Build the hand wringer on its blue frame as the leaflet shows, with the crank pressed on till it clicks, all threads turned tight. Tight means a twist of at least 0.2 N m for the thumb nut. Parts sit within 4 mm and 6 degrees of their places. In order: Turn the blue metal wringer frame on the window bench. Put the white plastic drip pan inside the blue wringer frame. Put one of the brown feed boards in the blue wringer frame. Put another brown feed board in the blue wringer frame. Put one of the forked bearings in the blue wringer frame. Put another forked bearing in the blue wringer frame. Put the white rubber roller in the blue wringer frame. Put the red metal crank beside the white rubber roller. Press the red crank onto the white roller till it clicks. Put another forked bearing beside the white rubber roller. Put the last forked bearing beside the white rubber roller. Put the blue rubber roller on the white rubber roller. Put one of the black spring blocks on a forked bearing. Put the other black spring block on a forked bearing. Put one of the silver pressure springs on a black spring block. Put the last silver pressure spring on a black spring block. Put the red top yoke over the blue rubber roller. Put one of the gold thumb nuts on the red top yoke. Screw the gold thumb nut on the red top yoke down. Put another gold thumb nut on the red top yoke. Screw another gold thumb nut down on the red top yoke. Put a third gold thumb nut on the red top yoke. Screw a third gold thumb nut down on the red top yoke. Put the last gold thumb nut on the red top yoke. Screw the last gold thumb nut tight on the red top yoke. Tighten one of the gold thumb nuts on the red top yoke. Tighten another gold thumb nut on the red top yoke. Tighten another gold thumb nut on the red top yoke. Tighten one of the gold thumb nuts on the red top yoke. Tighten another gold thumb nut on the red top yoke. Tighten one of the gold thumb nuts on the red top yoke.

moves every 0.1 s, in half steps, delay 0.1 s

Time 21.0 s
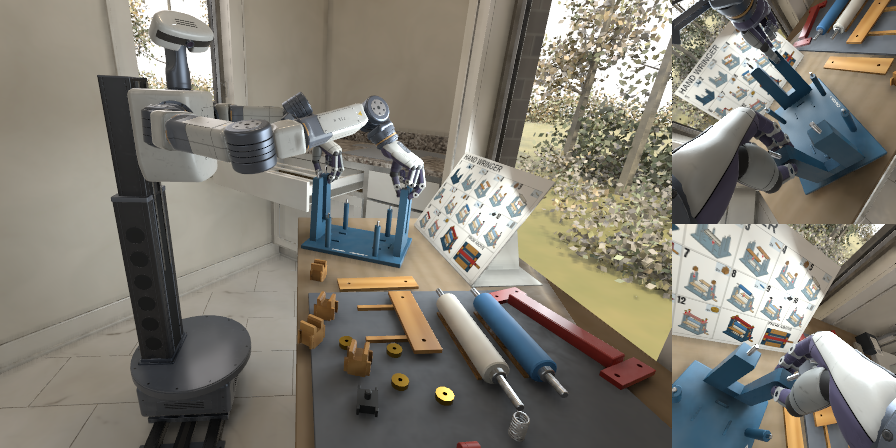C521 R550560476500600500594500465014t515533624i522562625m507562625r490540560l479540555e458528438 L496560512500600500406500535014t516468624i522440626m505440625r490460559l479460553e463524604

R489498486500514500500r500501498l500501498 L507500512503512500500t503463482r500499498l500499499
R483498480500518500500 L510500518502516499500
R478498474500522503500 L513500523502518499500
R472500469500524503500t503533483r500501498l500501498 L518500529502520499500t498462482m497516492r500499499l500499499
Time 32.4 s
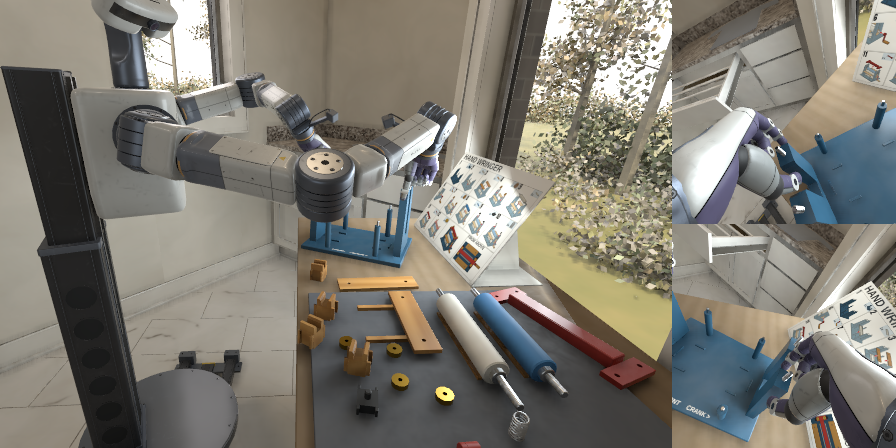C521 R550560476479598507534501594021t515522624i515572625m506543575r490540566l479539560e499536395 L496560512520598492466500406021t515479625i515428626m506457574r490460566l479461560e433501560

Rt500504500i500496500m500500499r500500499l500500499 Lt500496500i500505500m500499500r500499500l501500500
Rt500507498i500495499 Lt500496500i500503500
Rt503529489i504472489m500500499r500500499l500500499 Lt503473491i504525490m500500499r500500499l500500499
Rt507548473i509454472m500500497r500500497l501500497 Lt506453475i508544474m500500497r500500497l500500497
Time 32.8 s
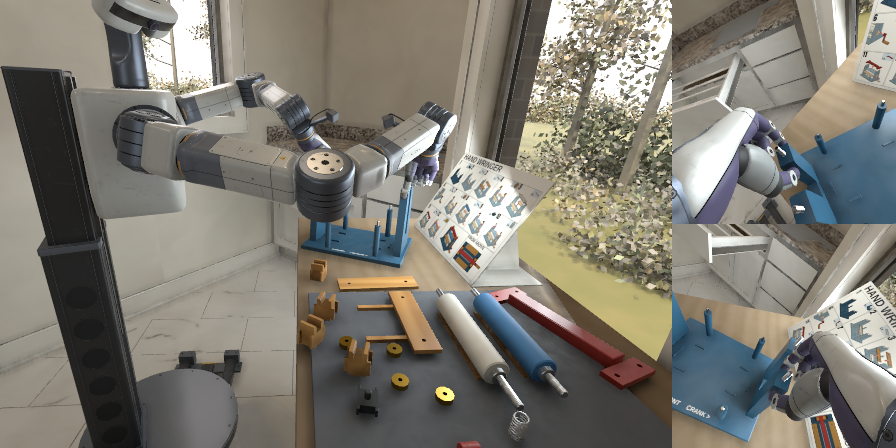C521 R550560476479598507534500594014t515527624i515568625m506543573r490540565l479539559e499536395 L496560512520598492466500406015t515475624i516433625m506456574r490459566l479461560e433501560

Rt508552467i510451466 Lt508447466i510549465
Rt508553466i511450465m500500497r500500497l501501497 Lm500500497r500500497l501499497
Rm500500497r500500497 Lt508448466i511551464m500500497r500500497
Rt508549469i511447465m500500497l500500498 Lt508451468i511554464m500500497l501499498
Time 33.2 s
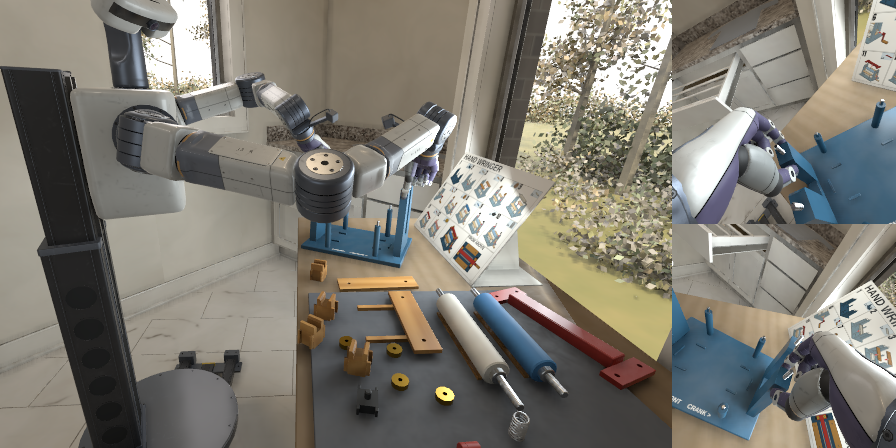C521 R550560475479598507534501594010t515532623i515570624m506543569r490540561l479540555e498537394 L496560511520598492466500406010t515469623i516431624m506456570r490459562l479460556e433501560

R501498504500504500500i512445464m500500497r500501497l500500498 L503498510500502500500t508453470m500500497r500500497l500500498
R498498501500506500500 L504498515500506500500
R496498498500510500500m500500497r500501498l500501498 L507498518500508500500m500500497r500499497l500500498
R495498497500510500500t508546470i512444463r500501498 L509498521500508500500
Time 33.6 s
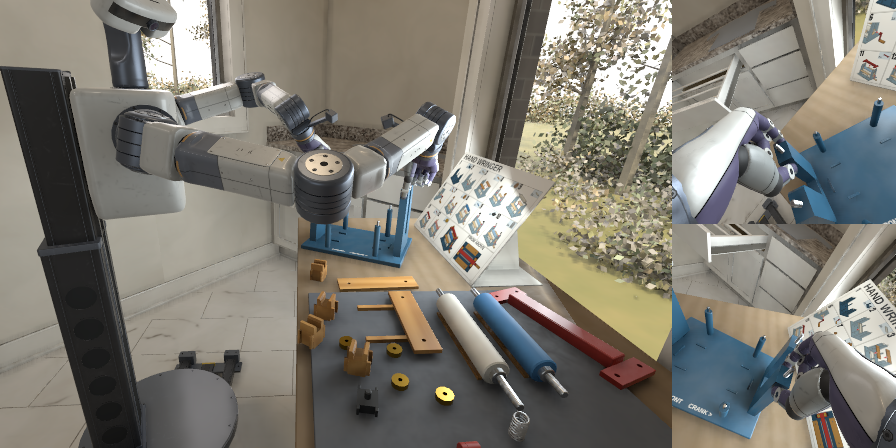C521 R550560474479598508536501593009t514534622i515572624m506543566r490541558l479540553e498537393 L496560511520598492463500407011t516469623i515431623m506456566r490459559l479460553e432501561

R493498495500512500500t509543471i513442462m500501498 L510498525500508500500
R493498495500510500500 L512498527499508498500t507451468m500499498r500499498l500499499
R493498495500510500500t510540473m500501499r499501499l500501499 L513498528500508497500t508449466i512552466
R493498495500508500500 L514498527500506497500
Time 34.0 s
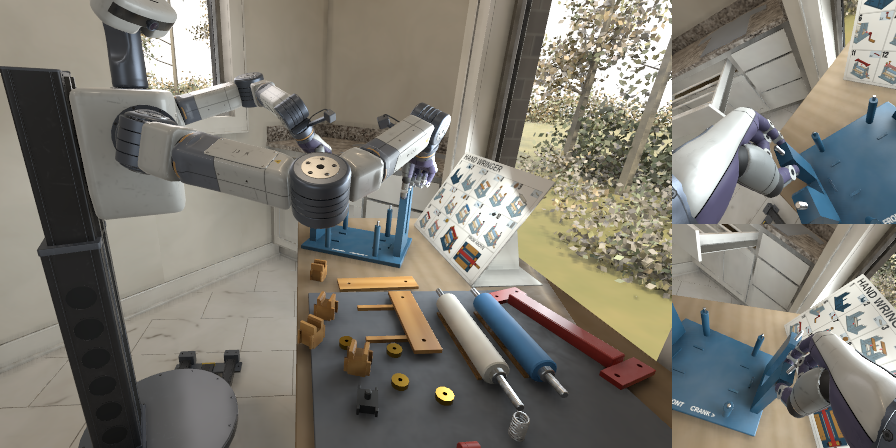C521 R548560473480598510543500590006t512540620i514578623m506544564r490542557l478541552e497537389 L496560512519598490457499410012t517472623i515434623m506456564r490458557l479459552e431501564

Rt510536475r499501499 L513498525502504499500
hold
R500496503497502500500
R500496503 Li511550467r499499500l500499499
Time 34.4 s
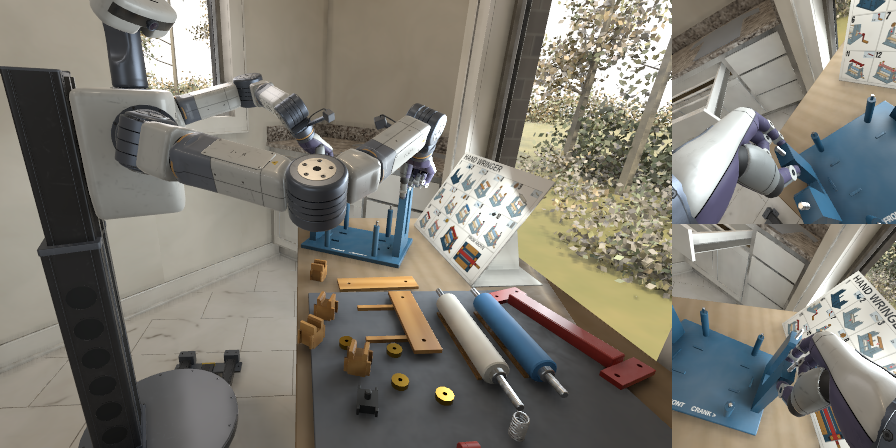C521 R547560472480598510545500589005t512542620i514579623m506545563r489542556l478542551e496538387 L497560513518598489454499411013t517472623i515434623m506455563r490458556l478459551e430501565

hold
hold
hold
R501496504500502500500t510534478i512439470r500501500 L508498516
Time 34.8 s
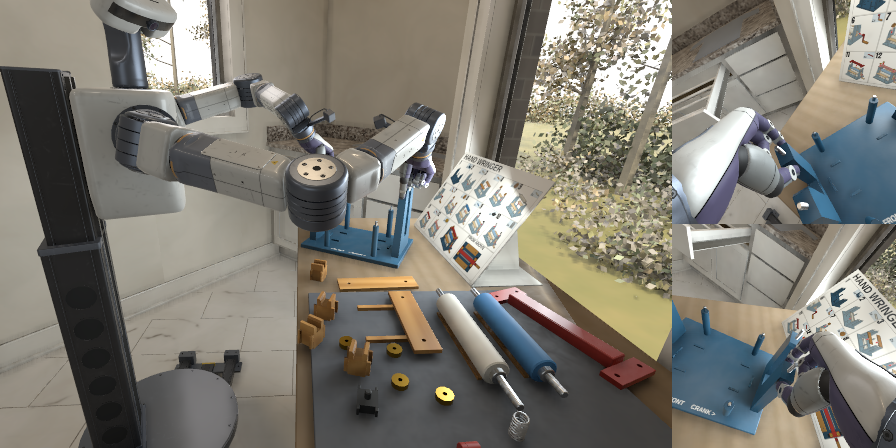C521 R547560472481598510546500589006t512541620i514579623m506545563r489542556l478542551e496537387 L497560514519598489454499411012t517472623i515434623m506455563r490457556l478458551e430501565

R500496503500504500500t509528484i510444476m500501499r500501499 L510498518502502499500t506448467i511550468
R494498499500506500500t507522489i508450482l500500499 L512498521502506499500
R489498496500510500500t506515494i506456488 L513498525502508499500
R485498491498514501500t506509497i505464492m500500499e489492470 L516498529500512497500
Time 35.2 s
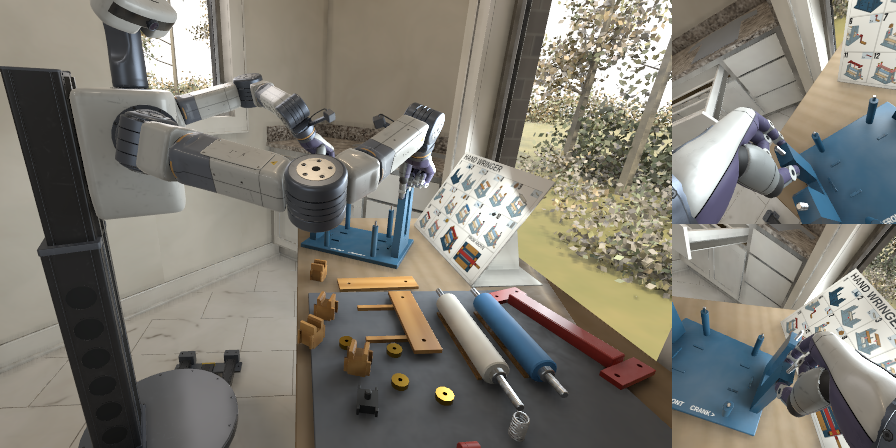C521 R547560471481598511548500587008t513539621i515577624m506546562r490543555l478542550e495537385 L497560514518598489451499413013t517472623i515434623m506455563r489457556l478458551e429502566

R480500488498518501500t506501500i503472495 L518498532500514497500
R473502483498520501500t504499501i502474495 L522498536500518497500
R469504479498520501500t501502499i502475495m500500501 L526498538502518499500
R470506476497522503500t499506497i504469493l501500501 L528498537503520497500t505445468i510543472
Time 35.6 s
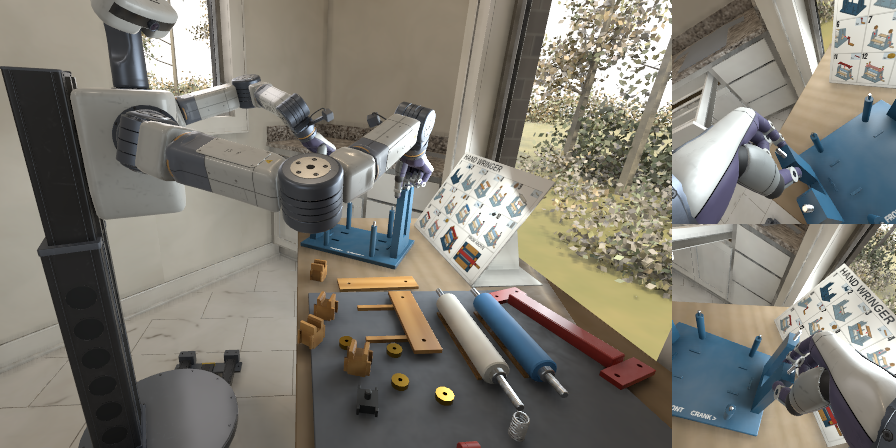C521 R544559470484598514559498581010t517538622i514582626m506546561r490543555l478542550e493536379 L499560516517598486441498419015t519478624i516440622m506455563r489457556l478458551e426503570

R470506476497522503500t501518491i507453486m500499502r500500501 L529498536503520497500t504443470i508538476e482500520
R470506476497520503500t504531481i512435472r500499502l501500502 L529498533502520496500t503442473i507532480
R466506474497518503500t506533476i514427462r500500501l500500501 L528498531502518496500t501443476i505525484
R467506475497516503500t504523483 L526498528502514496500t500444481i503517490
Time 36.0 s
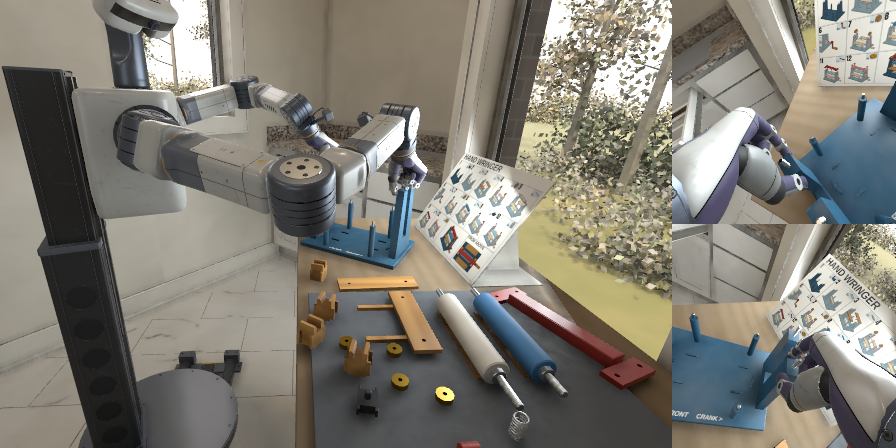C521 R541559468485598516569499572000t519558612i513594624m507545564r490543557l478542551e490536374 L502560519514598483430498428022t521490624i518452619m506455563r489457556l478458551e423503573

R474504478497514503500t500507496m500500499 L526498528503510497500t498448485i502511494
R481504480497510503500t498496506i515418465r500500499l501500499 L524500527503506497500t498451487i502508496
R483502483498508501500 L520500525503504497500t498452488i501506497
Rt499499501i515416467l500500499 Lt499441482i501514492
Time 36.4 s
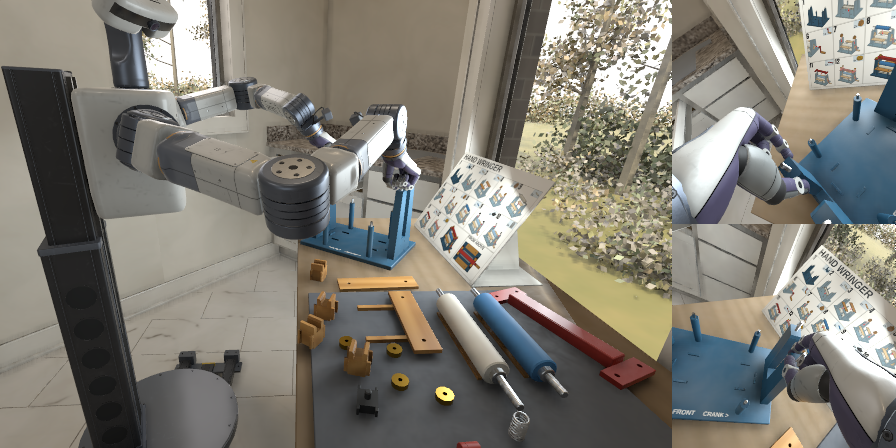C521 R538559467486598517575500567000t521570605i513601622m507545563r490543556l478542551e489535372 L504560520513598482425498434024t521494625i521454619m506455563r489457556l478458551e423504574

Rt500503498l499500500 L515500521t502429469i502524482
R490502485 Lt504426464i505528477
Rt500502499 Lt504426464
Lt504427465i506526479
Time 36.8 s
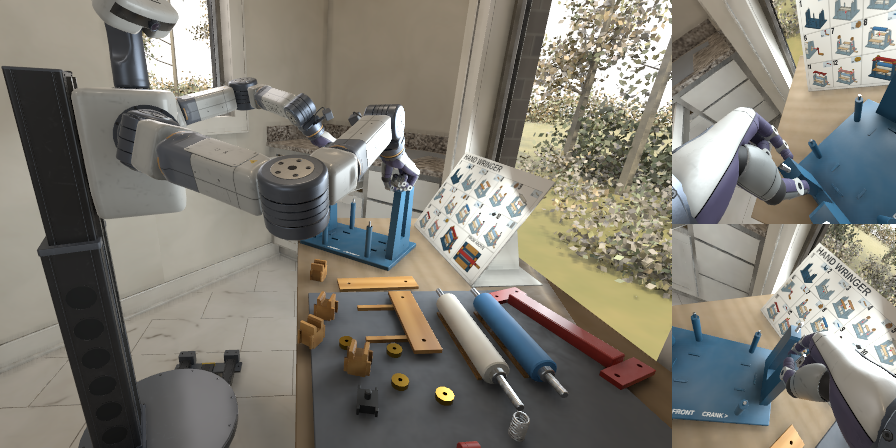C521 R537560466486598517575499566000t521571605i513597621m507544562r490543556l477542551e489535371 L505560521513598482424498435023t520493625i519455618m506455563r489457556l478458551e423504574

Rt499500500 Lt504427466i506525480
Rm500501501 Lt504429467i506524481
R500498500500500500500t499500500 L499500498500500500500t504430469i505523482
hold
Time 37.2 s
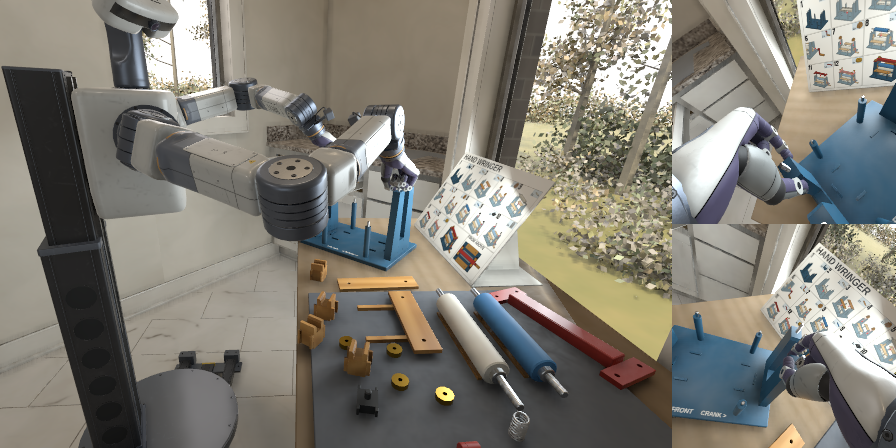C521 R537560466486598517576499565000t522571605i513595621m507544561r490543556l477542551e488535371 L505560521513598482424498435022t519492625i518454619m506455563r489457556l478458551e423504574

Li506527480
Lt505437471i506530478
Ri514426467
Rt498493507i508442486m500500501l501500500 Lt505441475i506527481m500499499r500500499
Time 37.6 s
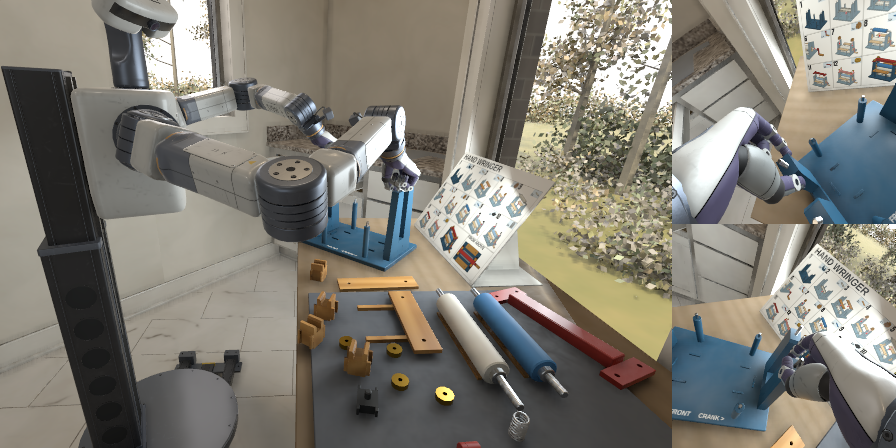C521 R538560466486597519576498565000t524570605i513590622m507543558r490543556l477542551e488536371 L505559521513597482424498435020t518487625i518449620m506455563r489457556l478458551e423504574

Rt494466520i509485504 Lt503447481i504522487r500499499
R493500501t493452519i509489504 Lt502455487i503516492
Rt493452514i509493503 Lt502460490i502513494
Rt495458501i508496501m500500499 Lt502463491i502513495
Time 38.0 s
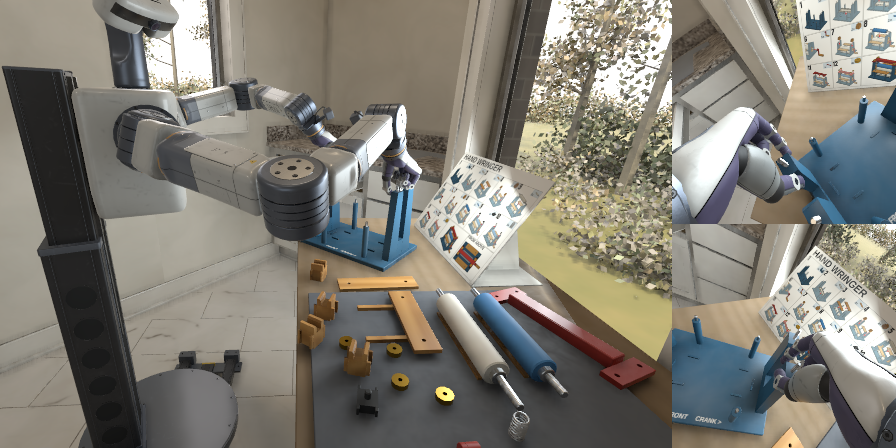C521 R538559466486597519576498565013t519534624i523582627m508543559r490543556l478542551e488535371 L505559520513597482424498435020t517485625i517447621m506454562r490456555l478458550e423504574

Rt497471498i504502500m500500499 Lt502465491i503514494
Rt499486498i498512497 Li503518491
Rt500499499i494508497 Lt502467492i503518492
Ri494504498 L504502505t502459487i502525486
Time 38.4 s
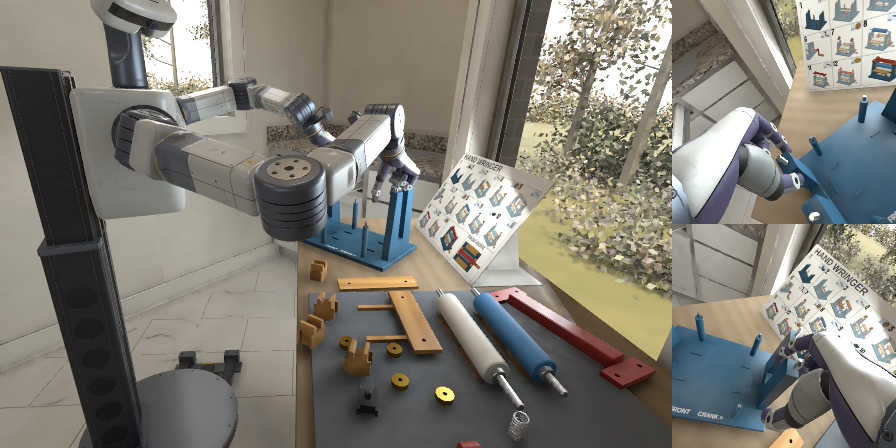C521 R537559466486597518576499565047t516502623i526586626m508543558r490543556l478542551e488535371 L504559521513598483424499435020t519484625i521445622m506454562r490456555l478458550e423504575

Lt503443475i502536473m500501501r500501501
Rt500501500i497498500 Lt504437467i503540465
Ri496497501 Li508541466
Ri495496501 Lt506442471i508536473
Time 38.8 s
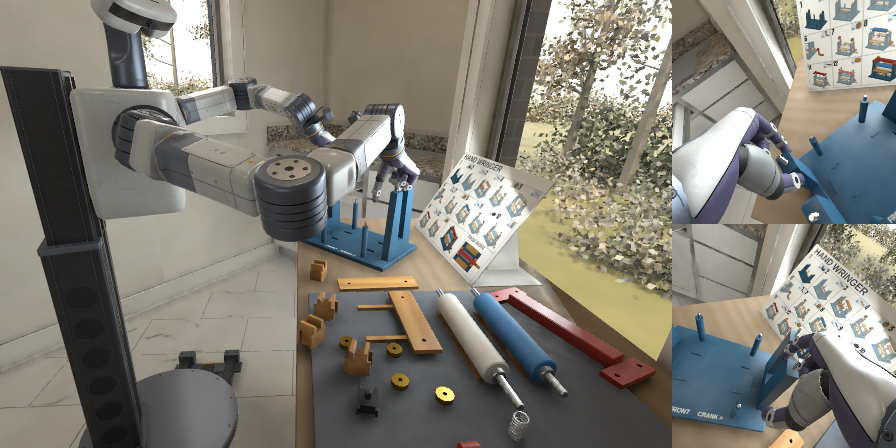C521 R537559465486597518576499565045t516505623i522588625m508543558r490543556l478542551e488535371 L505559520513598482424498435018t518482625i517444622m506455563r490457556l478458550e423504574

Ri496494501 Lt505449478i507533479
Ri499492501 Lt499497499i501505495l501500500
Ri502490500 Lt498500500i501489499
Ri505489499 Lt497501501i503488499
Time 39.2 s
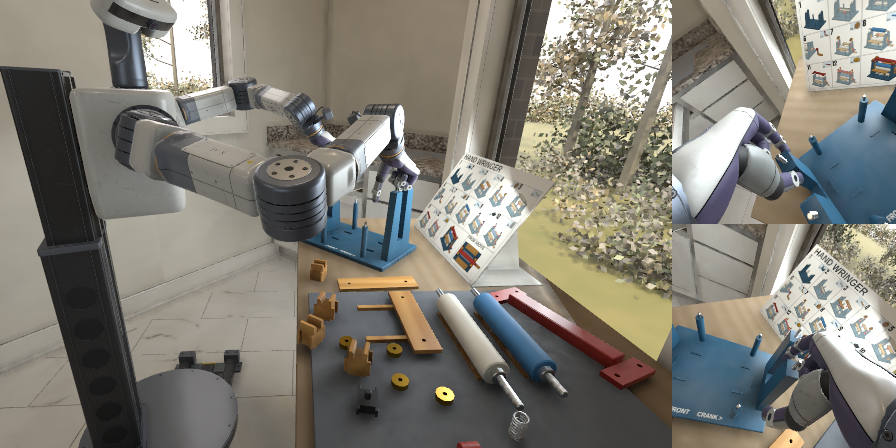C521 R537559466486597518576498565044t516506623i518588626m508542557r490543556l478542551e488535371 L505559520513598482424498435020t517484625i517443620m506455563r490457556l478458551e423504574

Ri506491498 Lt496497501i503488499
Ri505493498 Lt496491500i500492501
Ri502498498 Lt498486498i498498501
Ri497506500 Lt498481497i497501502
